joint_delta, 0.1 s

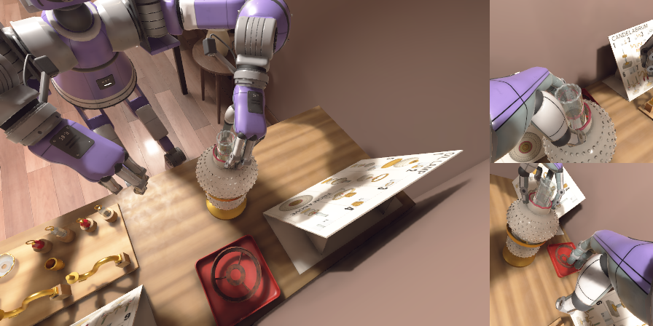R joints 136 50 -73 116 -95 81 -140, 500 -107 283, 0 0 -100, 88 48 0, 60, tips 15 9 124, 24 84 126, 6 84 126, -10 41 66. L joints 132 51 -79 103 93 -59 39, 567 87 270, -7 -39 -92, -93 37 -9, 50, tips 15 -14 124, 24 -79 125, 6 -79 125, -11 -43 55. Torso joints 310. Camera 778 -81 672, -36 38 -85, 65 76 7

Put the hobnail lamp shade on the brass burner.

R498501499501499499500500t500500500i500500500m500500500r500500499 L503508489512497509508485t502471494i499512498m499518495r500500500 T501
